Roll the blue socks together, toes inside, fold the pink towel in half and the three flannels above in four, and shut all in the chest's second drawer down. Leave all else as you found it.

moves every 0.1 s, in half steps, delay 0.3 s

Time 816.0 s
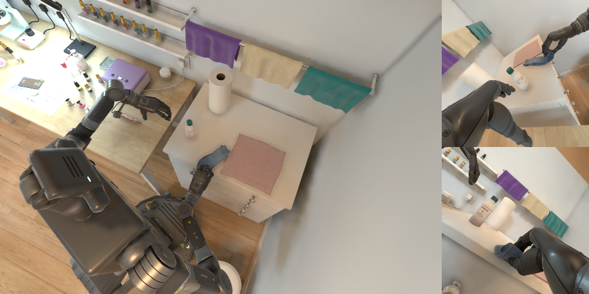C565 R493760341529568567527427562005t515539624i520559627m504558627r487550622l473551609e508738223 L435737395518598499402518505096t515512623i521394624m504394625r487393622l472396602e352735361

R505488509466500516500
R505490509466500516500
R505492509467502515500
R504490511467502515500e523484560
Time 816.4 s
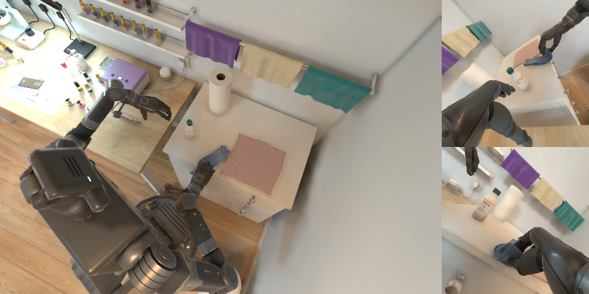C565 R493758342522584550535446576005t515538624i520559627m504558626r487550622l473551609e513736229 L435737395518598499402518505096t515512623i521394624m504394625r487393622l472396602e352735361

R507492511466502516500e523480560
R508492512466502516500e521480560
R507494511466502516500
R507494511467502515500
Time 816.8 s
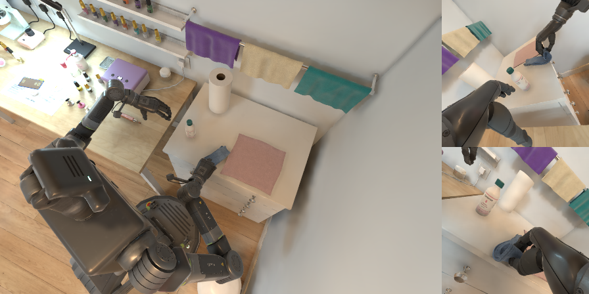C565 R494756343514594530540467586005t515538624i520559627m504558626r488549622l473551609e518734239 L435737395518598499402518505096t515512623i521394624m504394625r487393622l472396602e352735361

R506496512467502515500
R507498511466502516500
R507498511466500516500
R507498511468500518500
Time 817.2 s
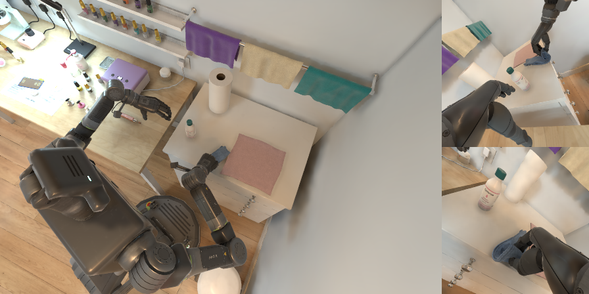C565 R495756345504600508543491590005t515538624i520558626m504557626r488549622l473551609e521730251 L435737395518598499402518505096t515512623i521394624m504394625r487393622l472396602e352734361

R507498511469500516500
R507498511469502516500
R507498511467500515500
R507500511467500515500
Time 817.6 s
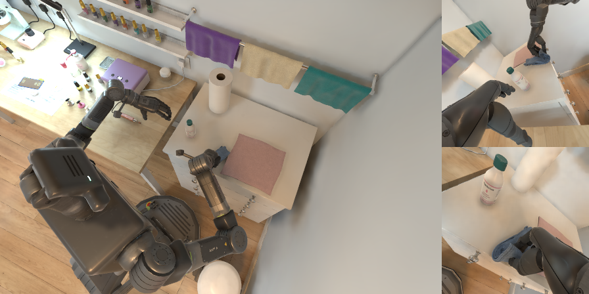C565 R495756346492599485543517589005t515538624i520558626m504557626r488549622l473551609e521727262 L435737395518598499402518505096t515512623i521394624m504394625r487393622l472396602e352734361

R507500511469500516500
R508500509468502518500e495474550
R507500508468502518500e501466550
R507502508467500515500e503458551
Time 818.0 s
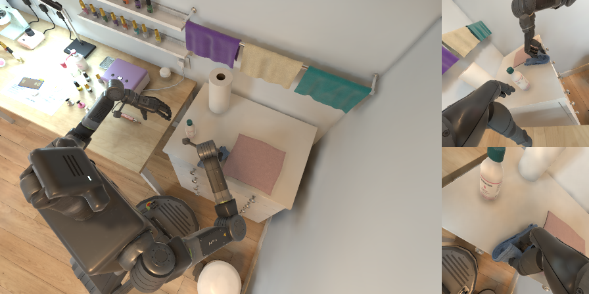C565 R496756348483592464540540582005t515538624i520558626m504557626r488549622l473551609e520724272 L435737396518598499402518505096t515512623i521394624m504394625r487393622l472396602e352734361

R505502509467500515500e500454551
R505502509469500516500e498454550
R507500508473502514500e496456546
R505500507477500512500e495462537
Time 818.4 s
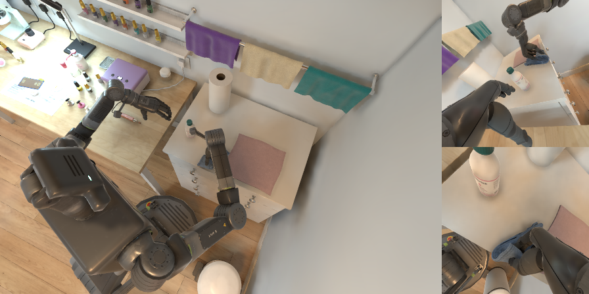C565 R497756349473579445535561571005t515538624i520558626m504557626r488549622l473551609e519718281 L435737396518598499402518505096t515512623i521394624m504394625r487393622l472396602e352735361

R505498504482500509500e495470529
R502500501488500506500
hold
hold
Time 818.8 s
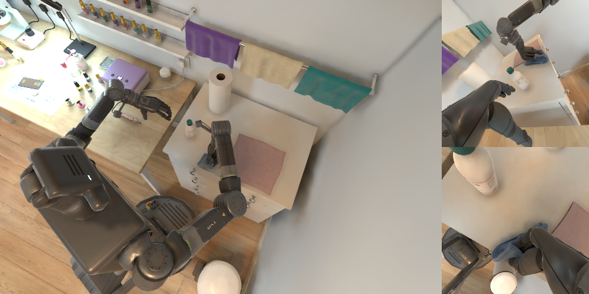C565 R497756350466565432529576558005t515538624i520558626m504557626r488549622l473551609e519709290 L435737396518598499402518505096t515512623i521394624m504394625r487393622l472396602e352734361

R501498498500500500500
hold
hold
R500498497
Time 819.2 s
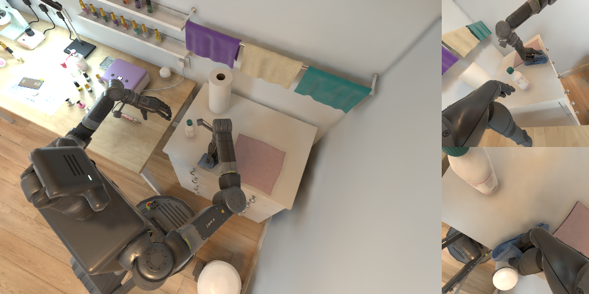C565 R497756351465562430528579555005t515538624i520558626m504557626r488549622l473551609e518707293 L435737396518598499402518505096t515512623i521394624m504394625r487393622l472396602e352735361

R501500498e503492503
R503502503e503486505
R507502508e500484510
R505504509e498486512
R505502507t504527488i499482493m500490496r500501500l499500500e497488510
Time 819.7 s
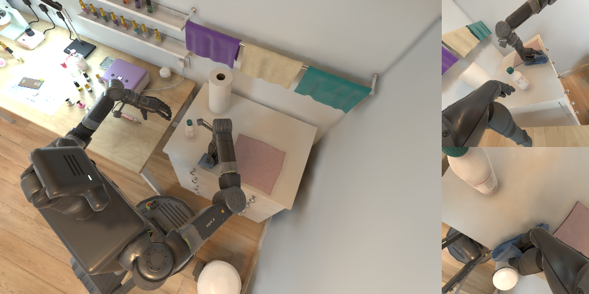C565 R497756351465562430528579555005t515538624i520558626m504557626r488549622l473551609e518707293 L435737396518598499402518505096t515512623i521394624m504394625r487393622l472396602e352735361

R505500504t502516494i500490496m500495498r500505500l499504500
R503494503507500498500t501501499i501499498m500501499r500510500l500507500
R503492503516500493500t501492500i501506499m500507499r500514501l500514500
R503490503526500487500t500497500i500502500m500503500r500507500l499508500
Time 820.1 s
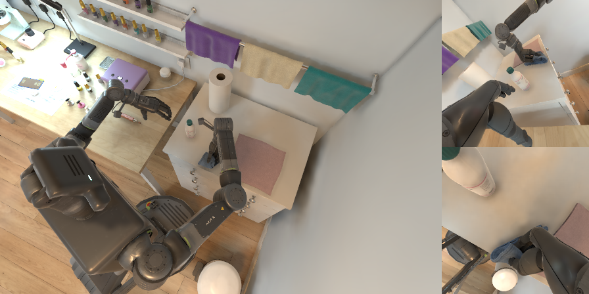C565 R498757353465561429528579555005t515538624i520558626m504557626r488549622l473551609e518704295 L435737396518598499402518505096t515512623i521394624m504394625r487393622l472396602e352735361

R505490507530502485500t500492500i500506500m500507500r500507500l500507500
R505492507531502484500t500496500i500503500m500504500l501505500
R505494507531500484500t500492500i500508500m500508500r500508500l501509500
R505494507531500484500t500498500i500502500m500502500r500503500l500504500
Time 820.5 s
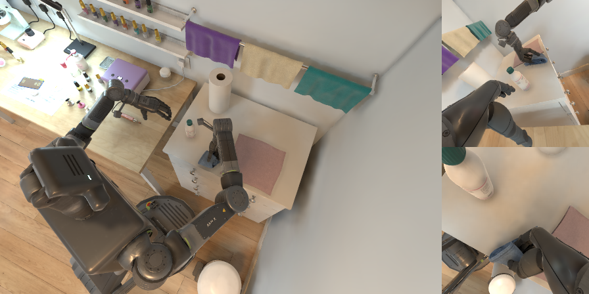C565 R499756354468569435531572562015t515532625i521562626m504562625r488562622l472563609e520704292 L435737396518598499402518505096t515512623i521394624m504394625r487393622l472396602e352734361

R505494509531500484500t500494500i500506500m500506500r500506500l500507500
R507494508531500484500t500497500i500503500m500503500r500503500l500503500
R503494505533500485500t500495500i500505500m500505500r500505500l500505500
R503490503534500484500i500503500e519504464
